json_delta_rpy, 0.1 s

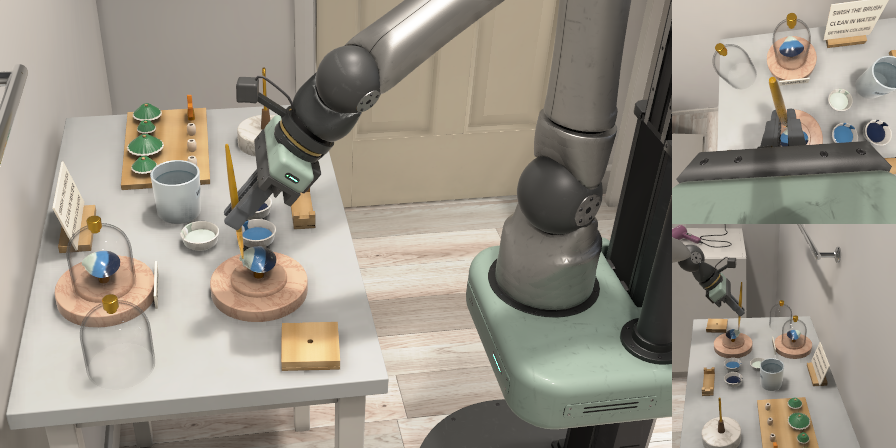R 495 85 133, 62 -1 -78, -2 -100 0, 8. Camera 514 1023 777, -12 -81 -58, -99 14 1

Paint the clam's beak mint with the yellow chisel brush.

{"arm": {"position": {"x": 1.6, "y": -1.8, "z": -0.3}, "grip": 0.00}}
